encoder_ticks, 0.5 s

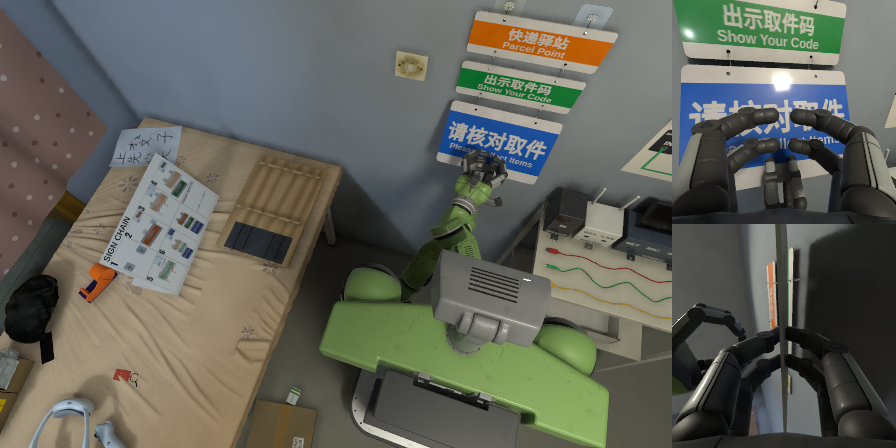R joints -26 18 10 67 -10 78 128, 599 1 367, 37 -3 93, 93 -2 -37, 0, tips 18 -6 146, 18 7 146, -18 7 145, -18 -6 146. L joints -29 -20 66 103 -3 -63 117, 564 5 453, 97 -23 11, -23 -97 0, 10, tips 18 13 130, 18 -13 131, -18 -13 130, -18 13 131. Torso joints 595. Base. Camera -159 133 1416, 38 20 -90, 32 -94 -7
1754,2256,2163,2815,1932,2932,3504,0,18,-6,146,18,7,146,-18,7,145,-18,-6,146,1714,1816,2801,3225,2019,1328,3380,10,18,13,130,18,-13,131,-18,-13,130,-18,13,131,595,0,0,2048

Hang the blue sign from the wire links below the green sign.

1759,2287,2146,2778,1915,2966,3496,0,18,20,129,18,-31,119,-18,-26,123,-18,29,122,1713,1816,2802,3225,2019,1328,3380,10,18,13,130,18,-13,131,-18,-14,130,-18,13,131,595,0,0,2048
